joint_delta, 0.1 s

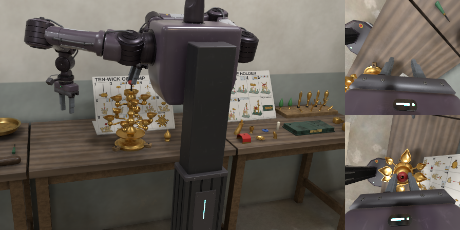R joints 104 8 -95 95 -65 18 -103, 410 130 1100, -9 33 -94, 97 26 0, 29. L joints 114 73 -129 101 -73 4 60, 432 416 974, 0 0 -100, 83 56 0, 48. Torso joints 812. Base. Camera -1130 516 1536, 87 -34 -35, -34 -94 6

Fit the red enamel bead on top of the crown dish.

R494501496502504493499492 B500500500
